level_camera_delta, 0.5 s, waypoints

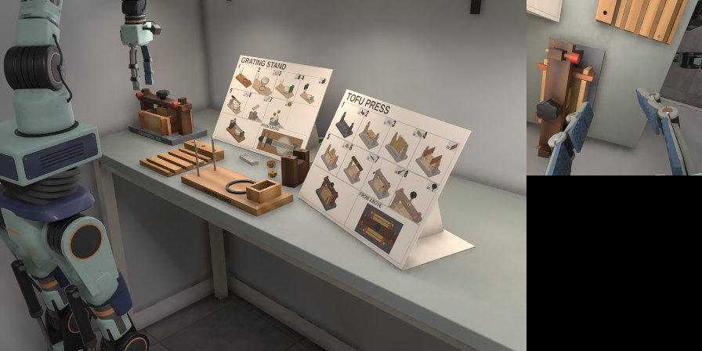R -407 390 1843, 0 100 1, -29 0 -96, 70. Base. Camera 612, -2 37 93, 100 5 0

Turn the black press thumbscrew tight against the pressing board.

R495500480499498500500 B500500500
